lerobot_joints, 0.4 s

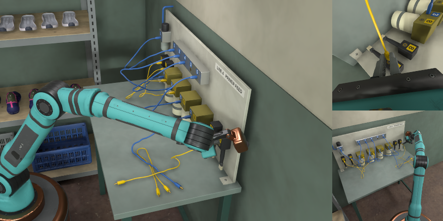R joints 42 29 66 49 85 -33, 834 -471 156, 52 53 -67, 4 76 65, 11. Camera 278 -1407 983, 31 79 -53, 93 -35 2
{"j1.pos": 42.0, "j2.pos": 29.2, "j3.pos": 66.2, "j4.pos": 48.6, "j5.pos": 84.5, "j6.pos": -32.9, "grip.pos": 10}

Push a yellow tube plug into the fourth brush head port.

{"j1.pos": 41.3, "j2.pos": 30.6, "j3.pos": 64.0, "j4.pos": 48.5, "j5.pos": 84.6, "j6.pos": -31.9, "grip.pos": 0}
